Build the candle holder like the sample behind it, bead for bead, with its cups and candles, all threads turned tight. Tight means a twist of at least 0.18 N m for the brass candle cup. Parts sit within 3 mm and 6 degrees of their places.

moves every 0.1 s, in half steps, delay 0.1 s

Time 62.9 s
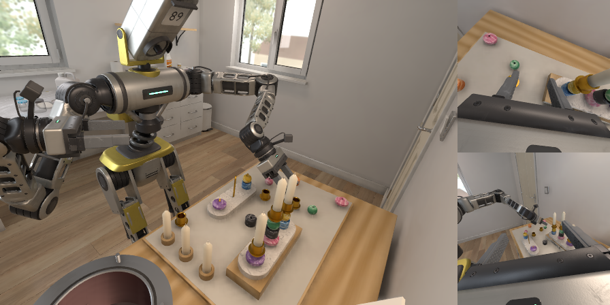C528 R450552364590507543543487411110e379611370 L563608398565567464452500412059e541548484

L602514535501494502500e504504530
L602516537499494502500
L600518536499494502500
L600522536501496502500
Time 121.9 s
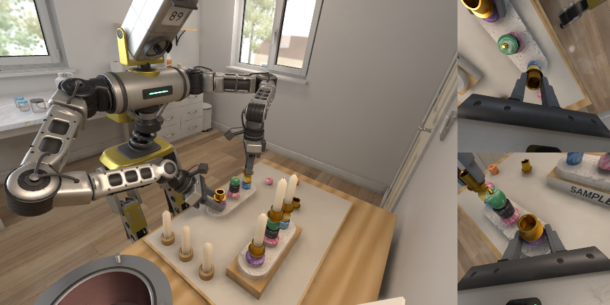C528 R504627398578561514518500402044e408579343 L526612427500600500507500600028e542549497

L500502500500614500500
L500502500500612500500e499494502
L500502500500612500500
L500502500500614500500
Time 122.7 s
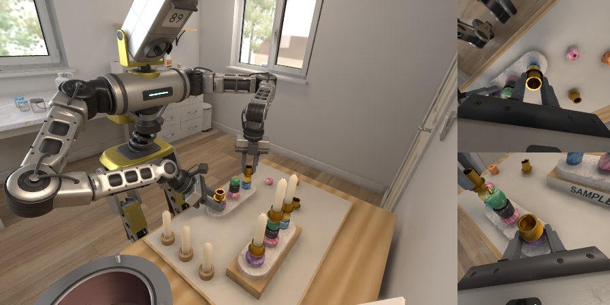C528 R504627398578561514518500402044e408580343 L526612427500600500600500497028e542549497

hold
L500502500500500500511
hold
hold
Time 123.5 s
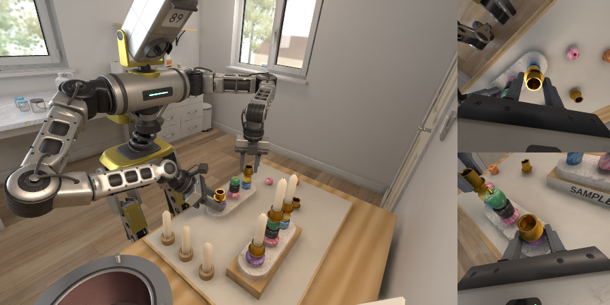C528 R504627398578561514518500402044e408580343 L526612427500600500600500501039e542549497

L500500500500392500500e500492500
L500500500500388500500
L501500498500388500500
L502500501500388500500
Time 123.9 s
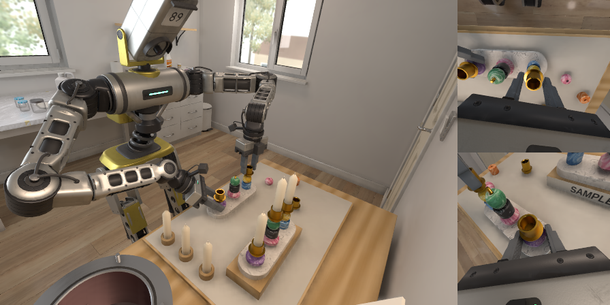C528 R504627398578561514518500402044e408579343 L526612427500600500570500571039e542548497

L502500501500388500500
L500500500500388500500
L500500500500388500500e500496500
L500500500500388500500
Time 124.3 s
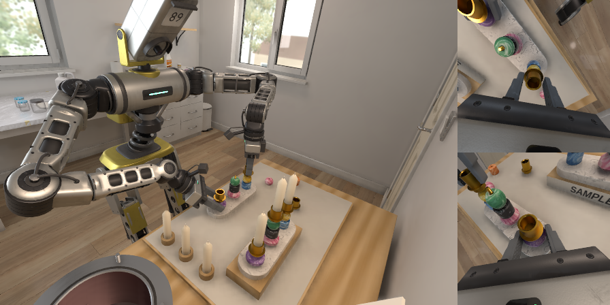C528 R504627398578561514518500402044e408579343 L526612427500600500495500600039e542549497

L500500500498388499500
L500502500500388500500
L500500500500388500500e500498500
L501500498500388500500
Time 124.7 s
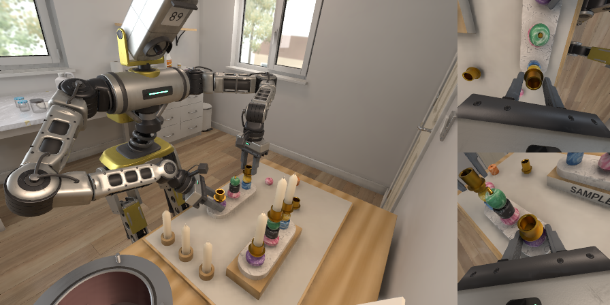C528 R504627398578561514518500402044e408579343 L526612427500600500423500564039e542549497

L501500498500388500500
L500500500500388500500e500496500
L500500500500388500500
L500500500500388500500
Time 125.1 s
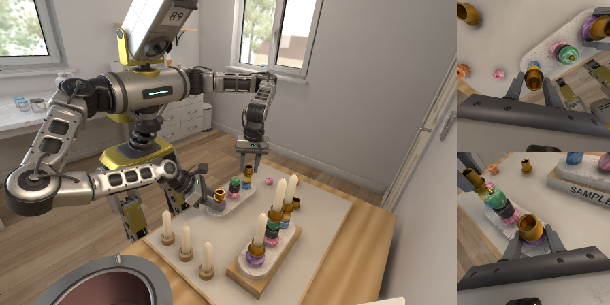C528 R504627398578561514518500402044e408579343 L527612427500600500401500487039e542549497

L500500500500388500500
L500500500500388500500e499492502
L500500500500388500500
L500500500500388500500
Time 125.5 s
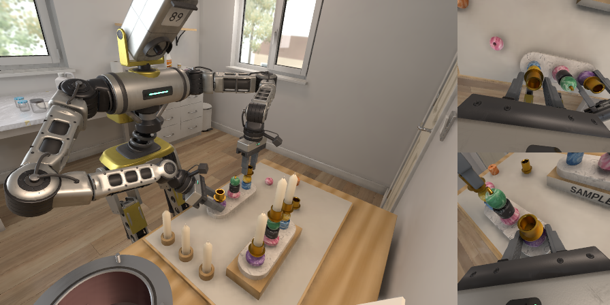C528 R504627398578561514518500402044e408579343 L526612427500600500443500418039e542548497

L500500500500388500500
L500500500500388500500
L500500500500388500500
L500500500500388500500
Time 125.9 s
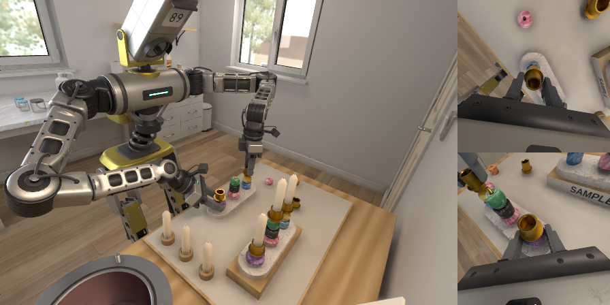C528 R504627398578561514518500402044e408580343 L526612427500600500522500402039e542548497

L500500500500388500500e500494500
L500500500500394500500
L500500500500434500500
L500502500500476500500
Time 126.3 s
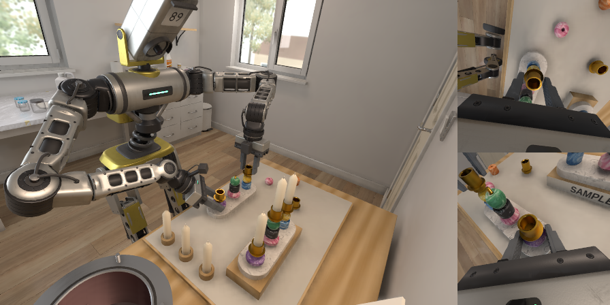C528 R504627398578561514518500402044e408579343 L526612427500600500584500445039e542547497

hold
L500500500500500500461
hold
hold
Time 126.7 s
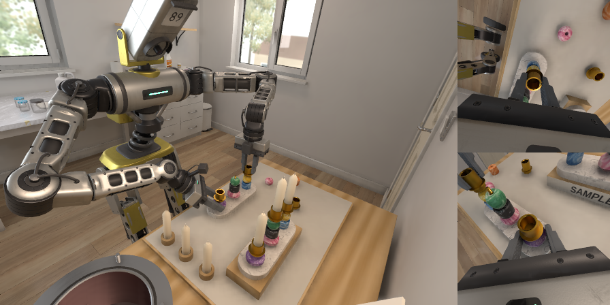C528 R504627398578561514518500402044e408579343 L526612427500600500586500449028e542548497

hold
L500500500502508501500
L500500500502546501500
L500500500500588500500
L500500500500608500500
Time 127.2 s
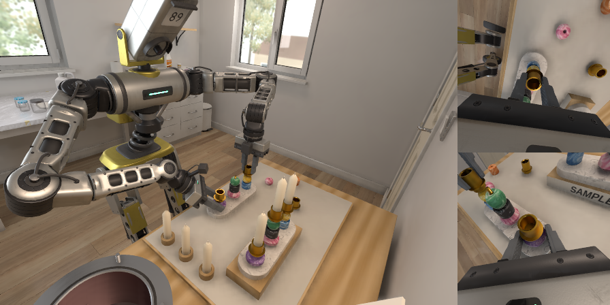C528 R504627398578561514518500402044e408579343 L526612427500600500578500438028e542548497

L500500500500612500500e499496496
L500500500500612500500
L500500500500612500500
L500500500500612500500
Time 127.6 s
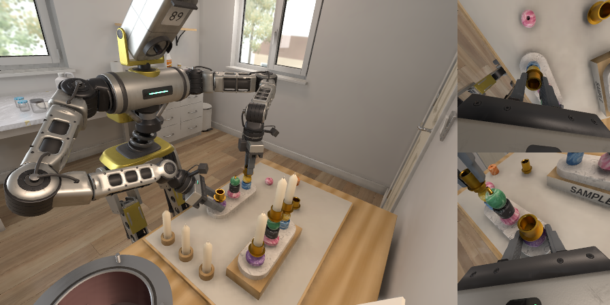C528 R504627398578561514518500402044e408579343 L526612427500600500509500400028e542548497

L500500500500612500500
L500500500500612500500
L500500500500612500500e500496500
L500500500500612500500
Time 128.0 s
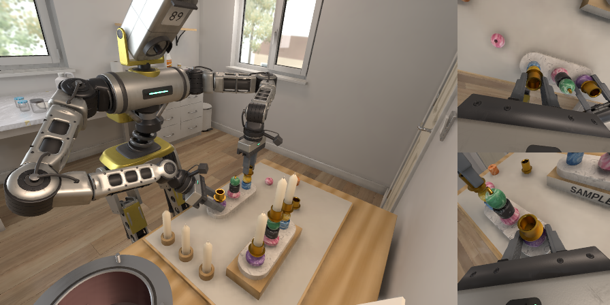C528 R504627398578561514518500402044e408579343 L526612427500600500433500426028e542549497

L500500500500612500500
L500500500500612500500
L500498500500612500500
L500498500500612500500
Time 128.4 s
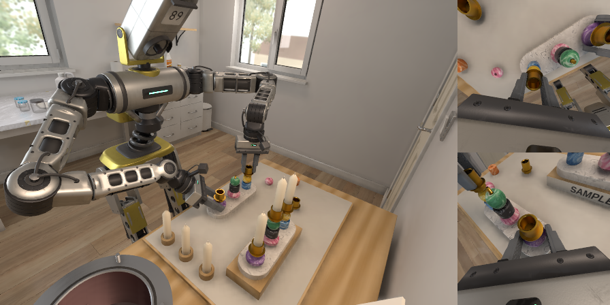C528 R504627398578561514518500402044e408579344 L526612427500600500400500499028e542549497

L502498501500612500500e499492502
L502498501500612500500
L502498501500612500500
L502498501500612500500
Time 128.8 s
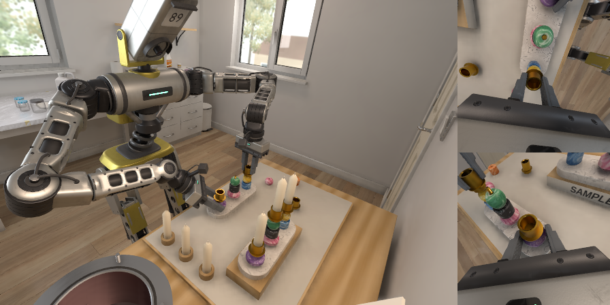C528 R504627398578561514518500402044e408580343 L526612427500600500432500573028e542548497

L502498501500612500500
L502498501500612500500e500496500
L502498501500612500500
L502498501500614500500
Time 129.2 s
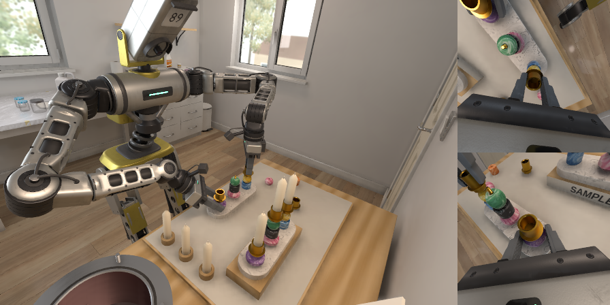C528 R504627398578561514518500402044e408579343 L526612427500600500507500600028e542549497

L502498501500612500500
L502498501500612500500
L500498500500612500500e500498500
L500498500500612500500
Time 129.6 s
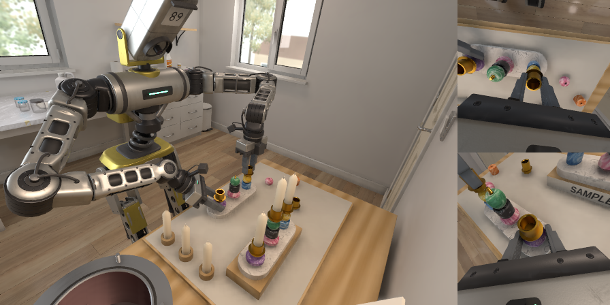C528 R504627398578561514518500402044e408579343 L526613427500600500579500562028e542549497

L500498500500606500500
L500498500500568500500
hold
hold
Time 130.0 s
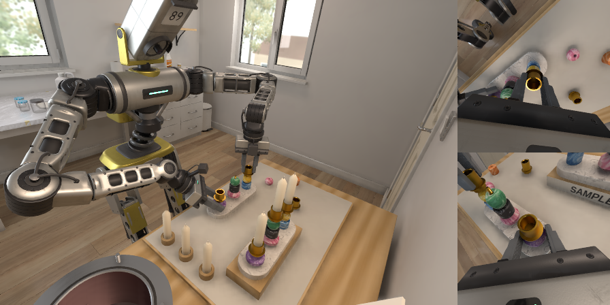C528 R504627398578561514518500402044e408579343 L526613427500600500600500497028e542549497

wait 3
L500496500
hold
hold
L500496500500500500511
hold
L500498500
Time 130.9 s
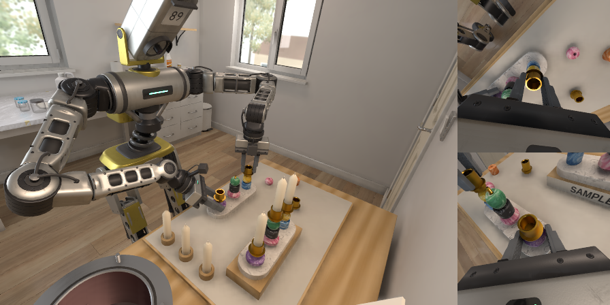C528 R504627398578561514518500402044e408579343 L526612427500600500600500496039e542549497

hold
L500502500500476500500
L500502500500432500500e500496500
L500500500499400502500
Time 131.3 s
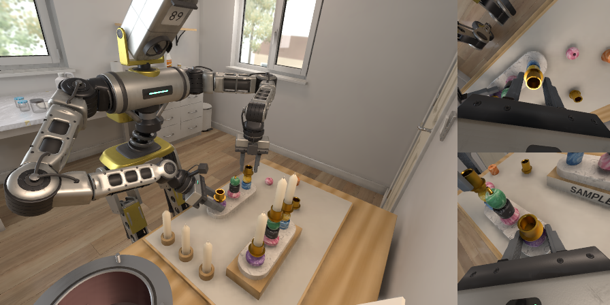C528 R504627398578561514518500402044e408579343 L526612427500600500600500502039e542549497

L500500500499390502500
L500500500500388500500
L500500500500388500500e499492498
L500500500500388500500
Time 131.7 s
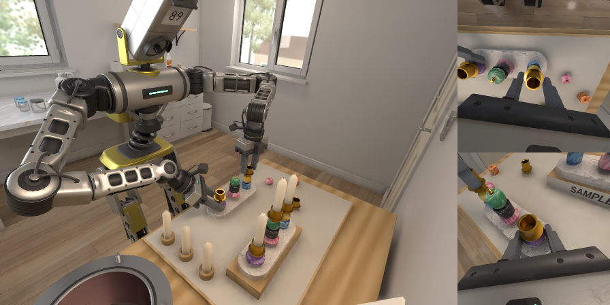C528 R504627398578561514518500402044e408579343 L526612427500600500570500571039e542549497

L500500500500388500500
L500500500500388500500
L500500500500388500500
L500500500500388500500
